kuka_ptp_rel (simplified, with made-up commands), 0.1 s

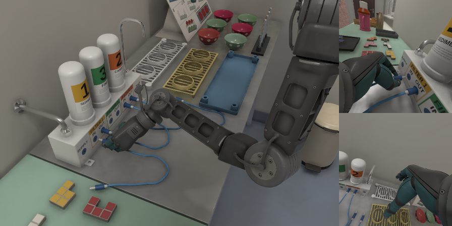R joints 78 25 -68 123 46 -116 94, 461 -33 406, 8 5 -100, 96 -26 7, 96, tips 15 -12 123, 21 106 124, 4 106 125, -13 107 122. L joints -2 24 -21 99 -33 -73 140, 535 345 56, 72 0 -70, 1 -100 1, 3, tips 16 -33 123, 16 -59 124, 7 -45 62, -10 -43 55. Torso joints 449. Base. Camera 94 859 737, 31 -69 -65, -91 -41 0

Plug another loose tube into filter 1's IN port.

L: PTP_REL {A1 0.28, A2 -0.25, A3 -0.03, A4 -0.38, A5 -0.15, A6 -0.10, A7 0.10}
L: GRIP(0.5)
